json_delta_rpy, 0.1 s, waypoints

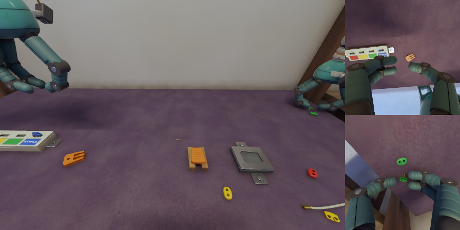R 558 -455 7, 0 1 -100, 50 86 1, 22, tips 0 -20 129, 12 19 130, -12 19 130. L 417 235 133, -1 0 -100, -17 -98 1, 22, tips 0 20 129, 12 -19 130, -12 -19 130. Base. Head 0 36. Camera 195 0 240, 81 0 -59, 0 -100 0

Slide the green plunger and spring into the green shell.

{"right": {"position": {"x": 8.0, "y": -4.0, "z": -3.0}, "rotation": {"roll": -0.1, "pitch": 0.5, "yaw": -26.5}, "thumb": {"thumb_x": 0.0, "thumb_y": -0.2, "thumb_z": 0.0}, "index": {"index_x": 0.0, "index_y": 0.1, "index_z": -0.1}, "middle": {"middle_x": 0.0, "middle_y": 0.1, "middle_z": -0.1}}, "left": {"position": {"x": 0.2, "y": -0.2, "z": -0.1}, "rotation": {"roll": 0.2, "pitch": -0.1, "yaw": 0.2}, "thumb": {"thumb_x": 0.0, "thumb_y": 0.4, "thumb_z": -0.8}, "index": {"index_x": 0.0, "index_y": -0.2, "index_z": 0.6}, "middle": {"middle_x": 0.0, "middle_y": -0.6, "middle_z": -0.3}}, "base": {"forward": -0.5, "left": -0.2, "turn_left": 0.0}, "head": {"pan": -0.1, "tilt": -0.1}}
